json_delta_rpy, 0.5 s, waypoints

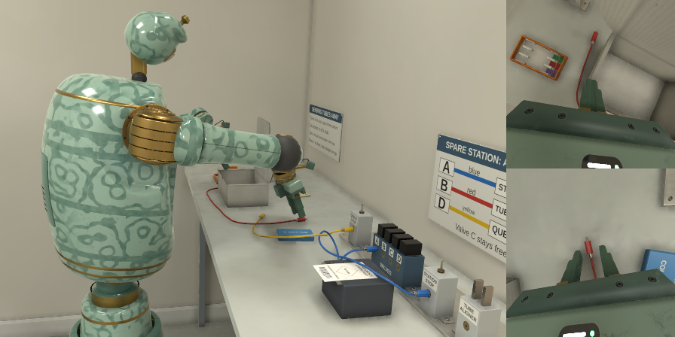R 570 54 36, 39 -1 -92, 1 -100 2, 33. L 470 471 96, 50 4 -87, 6 -100 -1, 0. Base. Camera -110 -1192 506, 38 90 -23, 93 -38 3

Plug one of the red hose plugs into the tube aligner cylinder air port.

{"right": {"position": {"x": 6.0, "y": 3.5, "z": -12.0}, "rotation": {"roll": 0.5, "pitch": 0.5, "yaw": 0.0}}, "left": {"position": {"x": -0.5, "y": 0.4, "z": -2.6}, "rotation": {"roll": -0.1, "pitch": 0.1, "yaw": 0.0}}, "base": {"forward": 0.1, "left": 0.0, "turn_left": 0.0}}
